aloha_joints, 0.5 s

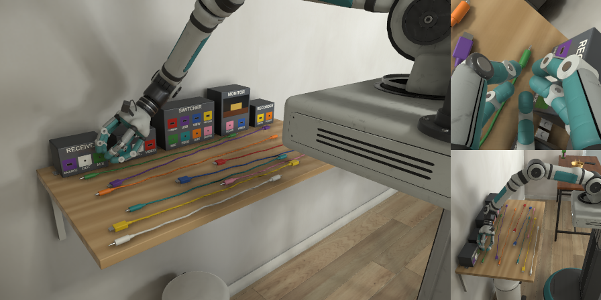R joints -9 69 69 65 55 -21, 691 292 978, 0 76 -65, 96 -19 -22, 21, tips 0 -22 146, 22 -6 147, 12 2 142, -12 17 146, -21 -6 146. Torso joints 862. Base. Camera -161 589 1336, 71 -59 -38, -63 -77 1
[-0.160, 1.206, 1.212, 1.140, 0.966, -0.361, 0.13, 0.000, -0.022, 0.146, 0.022, -0.006, 0.147, 0.012, 0.002, 0.142, -0.012, 0.017, 0.146, -0.021, -0.006, 0.146, 0.862, 0.000, 0.000, 0.000]

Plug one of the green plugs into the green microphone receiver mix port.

[-0.159, 1.232, 1.155, 1.106, 0.995, -0.310, 0.26, 0.000, -0.022, 0.146, 0.020, -0.006, 0.147, 0.019, 0.041, 0.151, -0.012, 0.017, 0.146, -0.020, -0.006, 0.146, 0.862, 0.000, 0.000, 0.000]
